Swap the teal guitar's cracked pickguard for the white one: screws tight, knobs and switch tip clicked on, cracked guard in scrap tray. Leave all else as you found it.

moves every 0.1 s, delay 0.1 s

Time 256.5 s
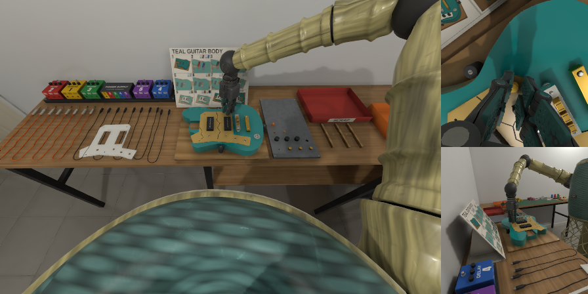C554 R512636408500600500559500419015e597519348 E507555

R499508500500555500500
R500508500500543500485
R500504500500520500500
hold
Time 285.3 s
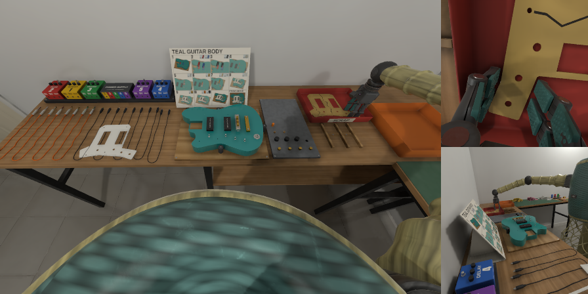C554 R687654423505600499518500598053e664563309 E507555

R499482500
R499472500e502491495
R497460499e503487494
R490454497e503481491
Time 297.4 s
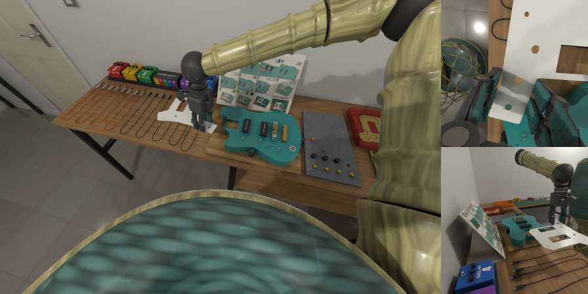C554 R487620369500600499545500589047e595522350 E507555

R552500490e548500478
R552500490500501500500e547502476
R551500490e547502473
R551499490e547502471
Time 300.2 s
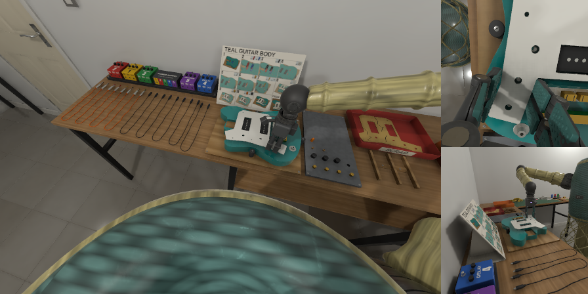C554 R559636355500600500546500589047e661536306 E507555

hold
R500500500
R500502501
R499504500
R499505500
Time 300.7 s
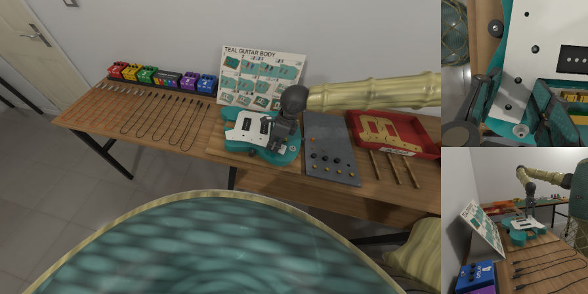C554 R559637355500600500546500589047e661537306 E507555

hold
hold
hold
R499502499
R499505500
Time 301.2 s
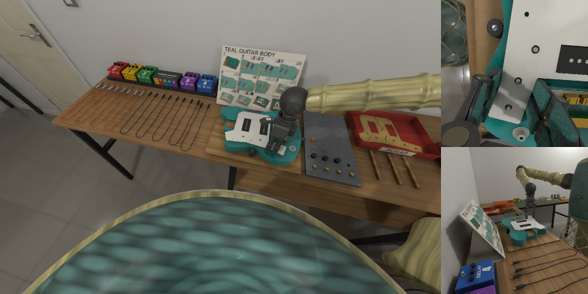C554 R559638355500600500546500589047e661537307 E507555

R500506500
R500504500
R500502500
hold
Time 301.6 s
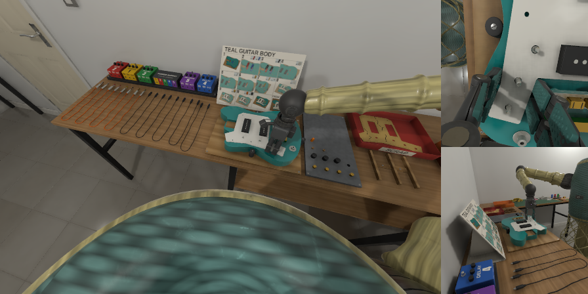C554 R559641355500600500546500589047e660538308 E507555

hold
R499501500500500500510
R499500500500500500505
R499494500e500500499
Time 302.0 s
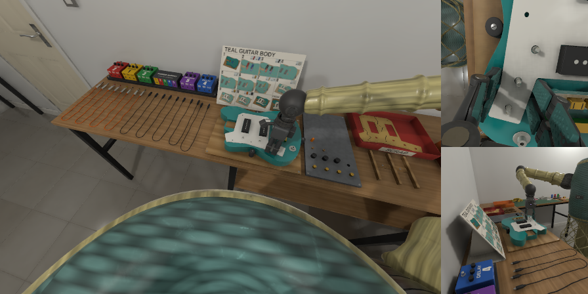C554 R559641355499600499546501589056e660538308 E507555

R500487500e501497496
R500485499e501495495
R502484499500497500496e503494492
R513480495500482500500e512497479
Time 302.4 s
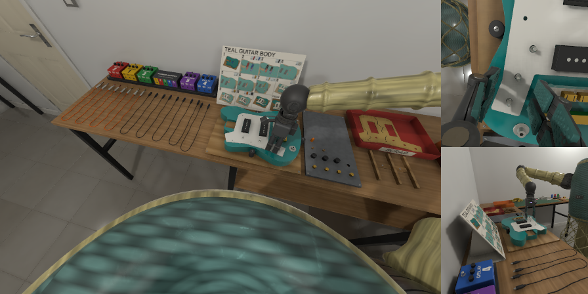C554 R559636355500600500546500589050e661537306 E507555

R525477489500466500496e522502465
R532483486500459500500e524507461
R532492487500457500500e522513463
R531498489500457499496e521517464
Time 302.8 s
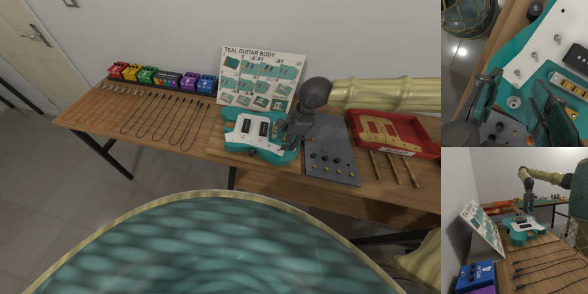C554 R570628351499600500497500600044e669537293 E507555

R531500488500457499500e519517464
R532500486500457499496e519519462
R532500487499458500500e517519462
R531501487499458500500e515518461
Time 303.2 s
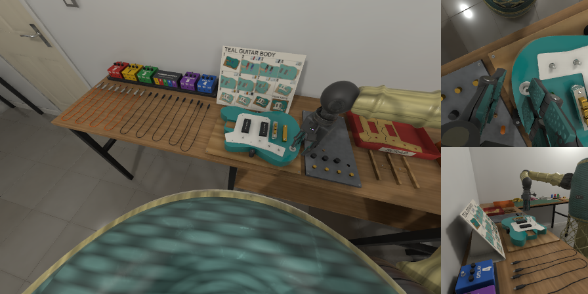C554 R585628345499600500436499577036e678546276 E507555

R531504488500457499496e513522463
R531511487500458499500
R529517488500460499500
R523524491500468499500
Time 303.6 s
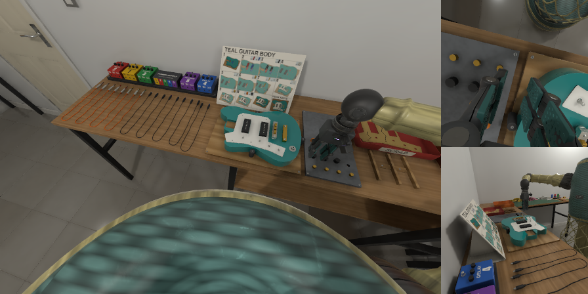C554 R599631339499600500403499523032e685556259 E507555

R516530494500477499500
R508531496500487500500
R503527498500495500497
R500516500500499499497
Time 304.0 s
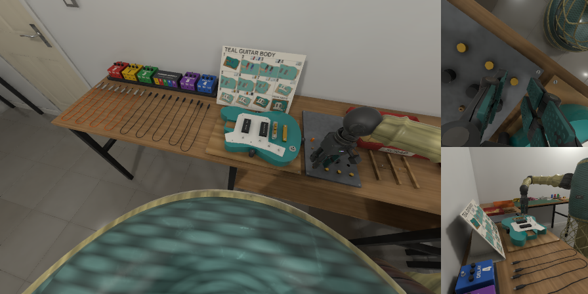C554 R605644337499600500400499494032e686562251 E507555

R499505500
R499500500500500500500
hold
hold
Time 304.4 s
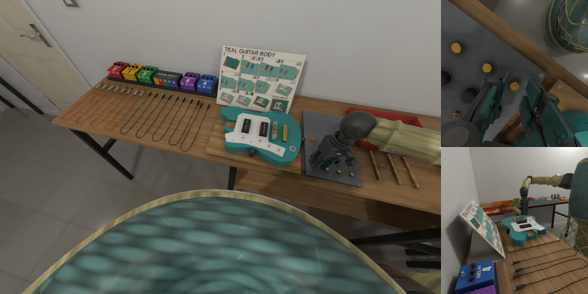C554 R605647337499600500400499493029e686562252 E507555

hold
hold
R499500500500500500497
R499504500
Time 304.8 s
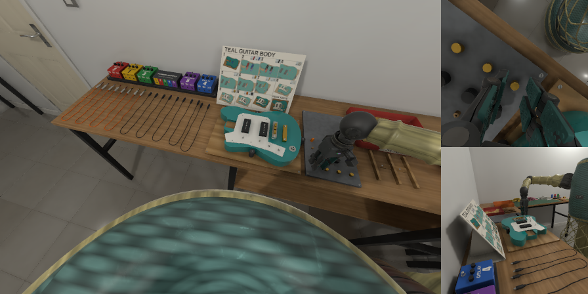C554 R605647337499600500400499493029e686563252 E507555

R499509500500500500495
R499511500
R499510500
R500506500
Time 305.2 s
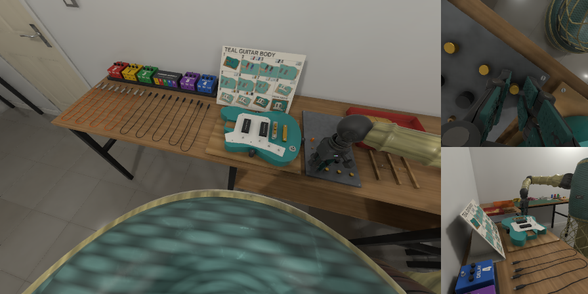C554 R605651337499600500400499493021e686563253 E507555

R500503500500500500478
hold
hold
hold
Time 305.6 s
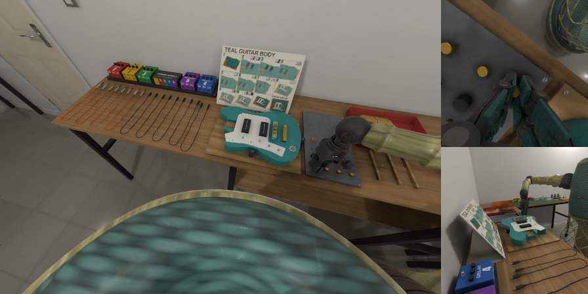C554 R605652337499600500400499493008e686563254 E507555

R499499500
R499493500
R499485500
R499473500
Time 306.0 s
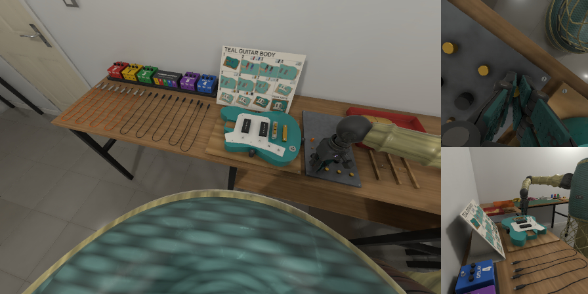C554 R605650337499600500400499493008e686563253 E507555

R497463502
R492459509e498488507
R485461517e495482522
R477471528e490473539
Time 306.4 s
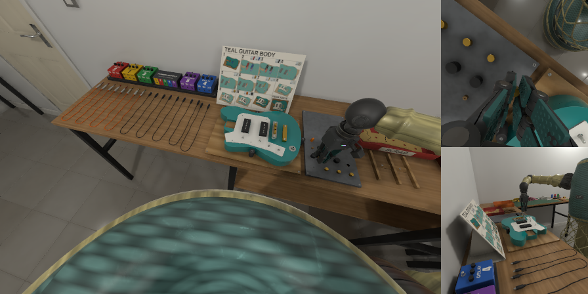C554 R603634340499600500400499493008e686559253 E507555

R470482537e484468553
R465492543e479472561
R464498544
R464500545
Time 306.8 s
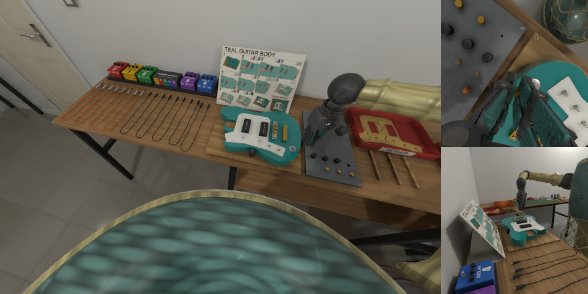C554 R590627356500600499400500493008e679547275 E507555

R464500545
R463500545e469488552
R463501544e468492549
R466502542e468495545
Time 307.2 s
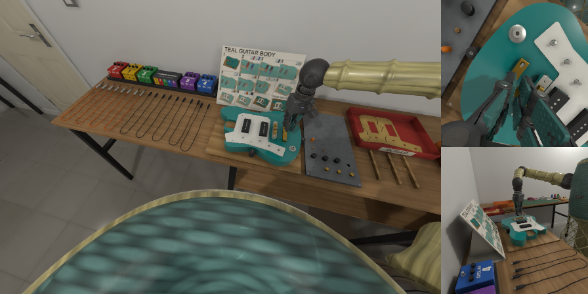C554 R574627376500600499400499493008e666538300 E507555

R469505538e470499540
R475511531
R483515522
R492512511
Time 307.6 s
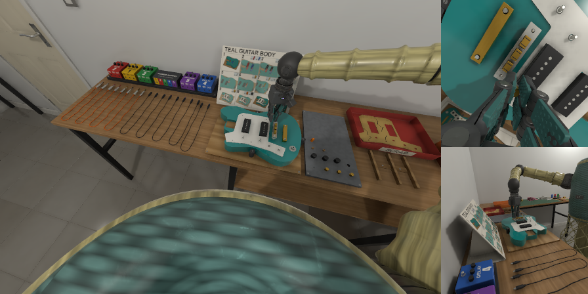C554 R561630391500600499400499493008e652537318 E507555

R498505503
R501501500501500500500
hold
R501500500
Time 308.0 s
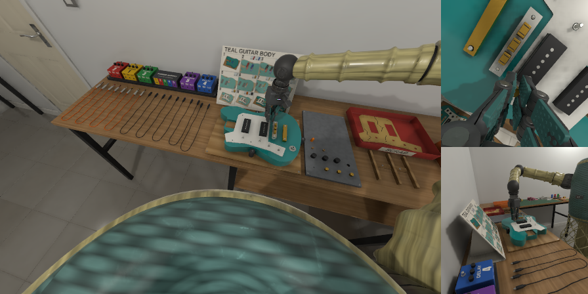C554 R560633393499600500400499493008e650538321 E507555

hold
hold
hold
R499503507
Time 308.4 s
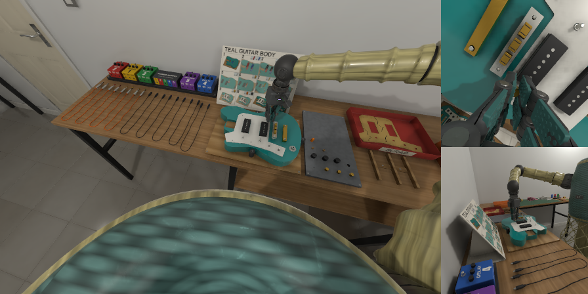C554 R560633393499600500400499493008e650538321 E507555

R499507514
R498509514
R498509510
R499507505e499507504
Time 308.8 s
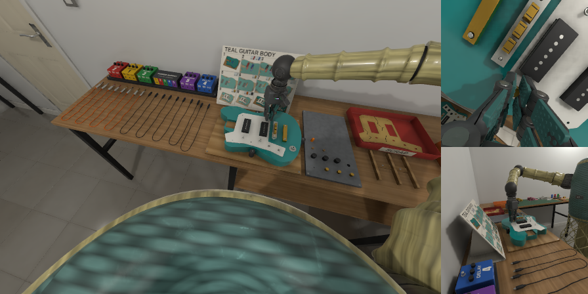C554 R560636398499600499400499493008e647539324 E507555

R500504502
R500503500
R500503499
hold
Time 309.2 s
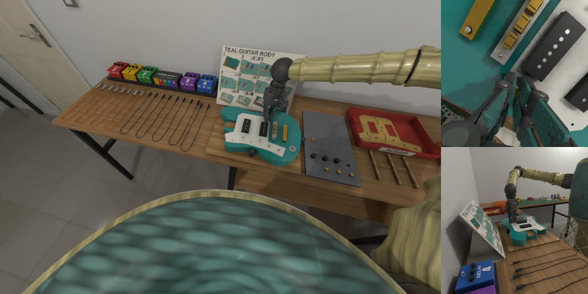C554 R560638399499600500400499493008e647542325 E507555

hold
hold
R500502500500522500500
R500504500500543500500e497495501
R499503500500550500500e497496501
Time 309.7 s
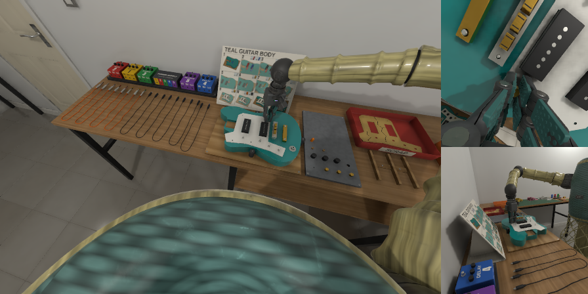C554 R560639399499600500400499507008e647541325 E507555

R500501499500551500500
R500501499500551500500e496492501
R500501499499551499500
R500501499499551500500e496493501
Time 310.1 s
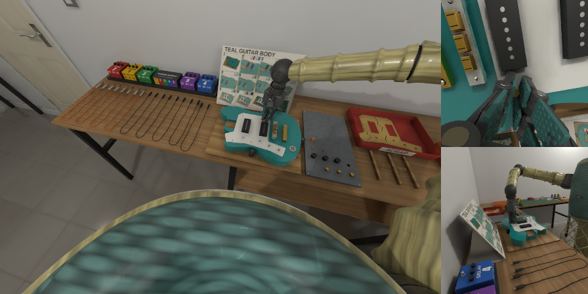C554 R560639399499600500433499574008e645538325 E507555

R500501499500550500500
R500501499500551500500e495492501
R500501499499551500500
R500501499499551500500e494492502
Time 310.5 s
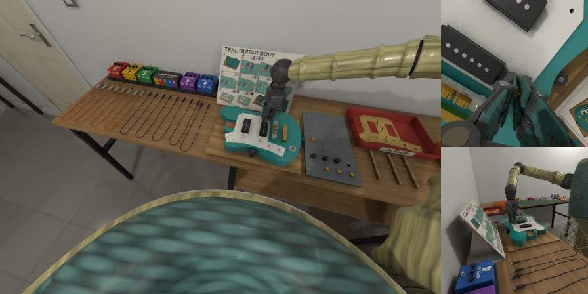C554 R560639399499600500505500600008e643534326 E507555

R500501499500550500500
R500501499500551500500e493489501
R500501499499551500500e493490501
R500501499499550500500e493490501
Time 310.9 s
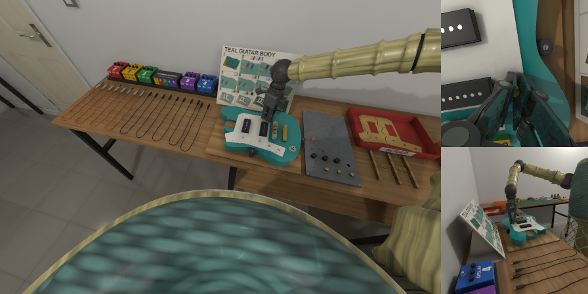C554 R560639399499600500574500568008e641529326 E507555

R500501499500551500500
R500501499500551500500e491487502
R500501499499550500500
R500501499499551500500e489487502
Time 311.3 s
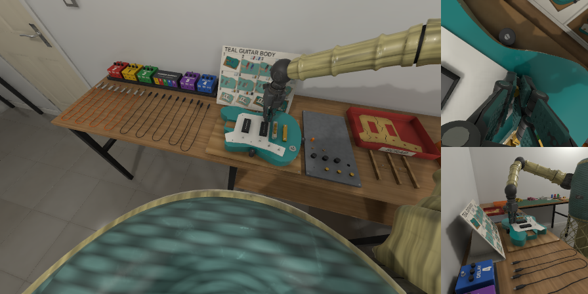C554 R560639399499600500600501497008e637524326 E507555

R500501499499551500500
R500501499500552500500e487485501
R500501499499553499500
R500501499499553500500e484483502
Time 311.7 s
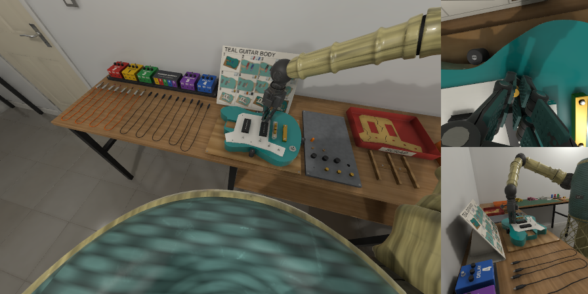C554 R560639399499600500568501427008e632517327 E507555

R500501499500553500500e484483502
R500501499500553500500e480481502
R500501499499551500500e478481502
R500501499499533500500
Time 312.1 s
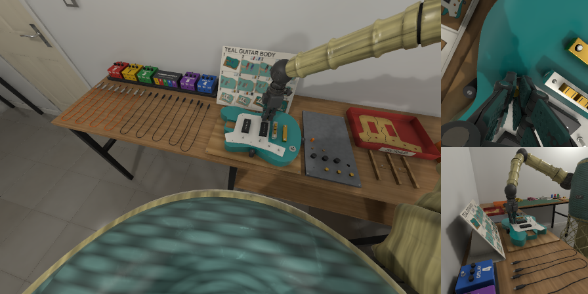C554 R560639399499600500494500400008e624509327 E507555

R500501499500512499500
hold
hold
R500500499499499500510
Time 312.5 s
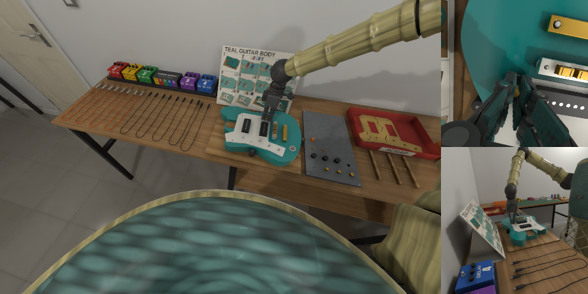C554 R560639399499600500464500407008e620505328 E507555

R499498500499496500507e504503500
R499494500500477500500e512508498
R499491500500457500500e520513495
R501493500500448500500e521517496
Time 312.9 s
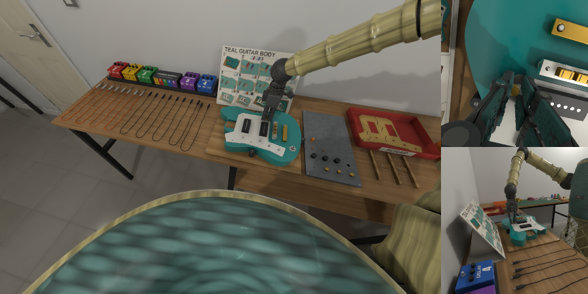C554 R560638399499600500479499402015e623507327 E507555

R501497500500447500500e520518497
R499499500500448500500e517519499
R499500500500448500500e516519499
R499500500500447500500
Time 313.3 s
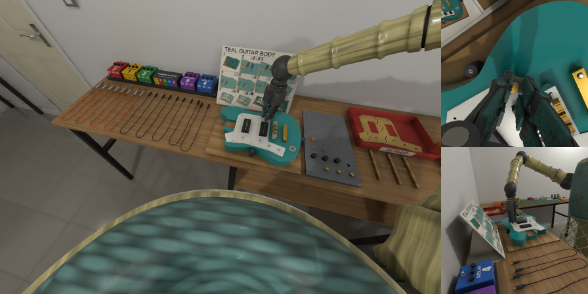C554 R560636399499600499555500416015e631514326 E507555

R500500500500447500500e513516499
R500500500500448500500
R500500500500449500500e511515499
R499500499500450500500
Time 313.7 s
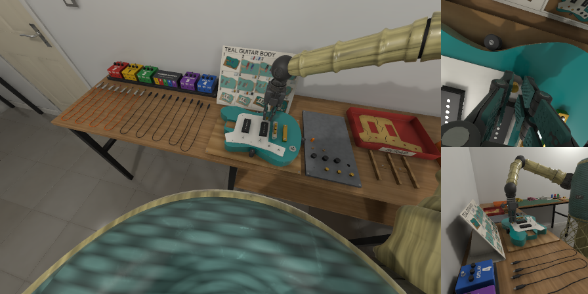C554 R560636399500600500598500482015e637521325 E507555

R499500500500450500500e509514499
R499500500500449500500
R500501500500449500500e508513499
R500500500500450500500
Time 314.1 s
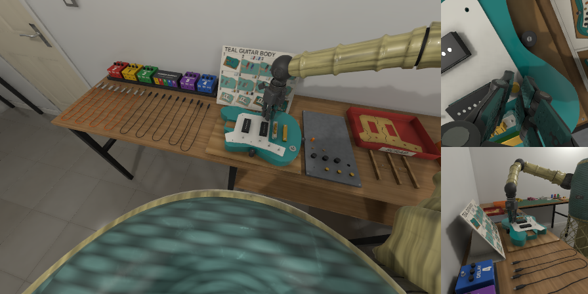C554 R560636399500600500583500556015e640527325 E507555

R500500499500450500500e507512499
R499499500500450500500
R499499500500450500500e506511500
R500500500500450500500
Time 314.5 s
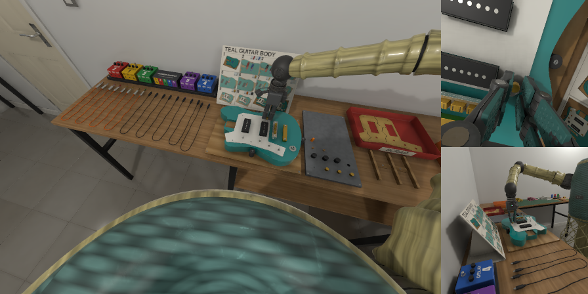C554 R560636399500600500520500598015e643532325 E507555

R500501500500450500500e505512500
R500500500500450500500
R499500500500449500500e505510499
R499499500500449500500
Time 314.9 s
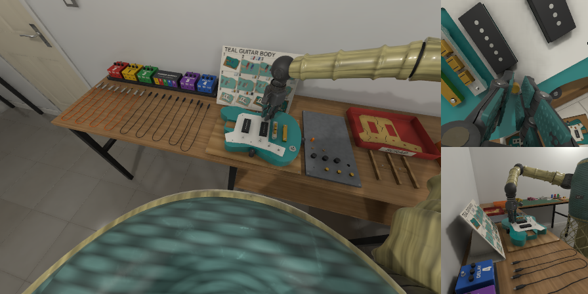C554 R560636399500600500446500584015e645537325 E507555

R500501499500450500500e503508500
R500505500500450500500e504511500
R500509500500451500485e502512502
R500506500500467500500e502508501
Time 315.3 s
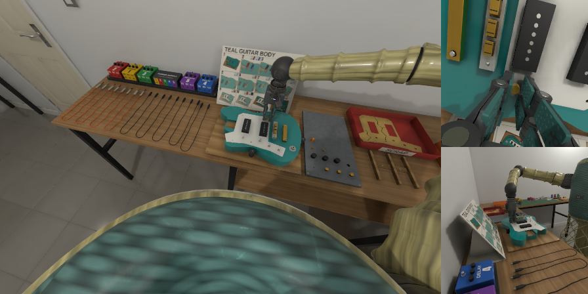C554 R560637399500600500403500523015e647541325 E507555

R499502500500487500500
hold
R500501499500502500500
R500501499500518500500
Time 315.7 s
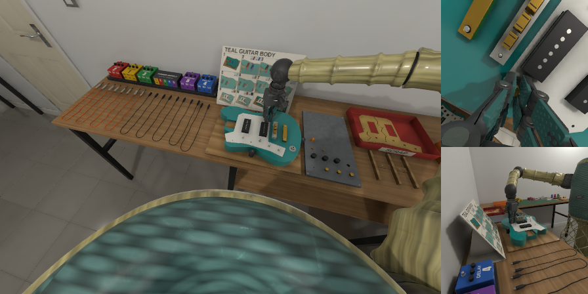C554 R560639399500600500400500492008e647543325 E507555

R500501499500539500500e498495500
R500501499500549500500
R500501499500551500500e497495501
R500501499500552500500
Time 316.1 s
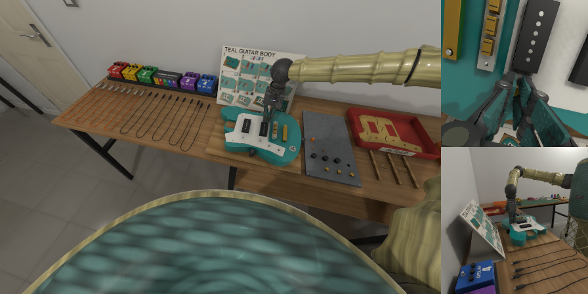C554 R560639399499600500408499539008e647540325 E507555

R500501499500552500500e496493501
R500501499499551500500
R500501499499552500500e496493501
R500501499500552500500
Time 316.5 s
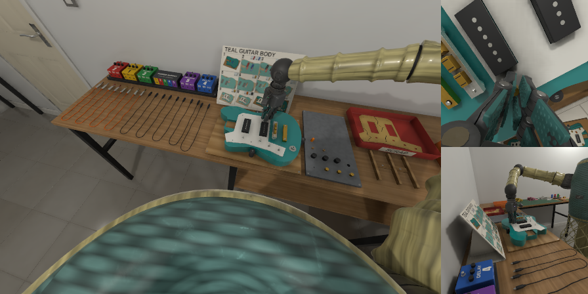C554 R560639399499600500462500592008e645537325 E507555

R500501499500552500500e495491501
R500501499500552500500
R500501499500551500500e494490501
R500501499499551500500
